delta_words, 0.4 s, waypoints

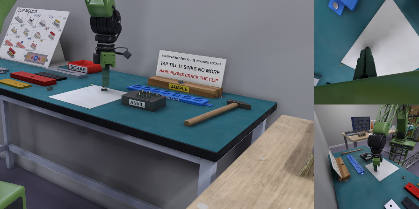R -179 323 1221, 0 100 0, 34 0 -94, 1. Camera 338, 1 30 95, 100 -5 0

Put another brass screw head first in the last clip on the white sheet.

R right 1 down 1 cw 1 tipright 2 close 1
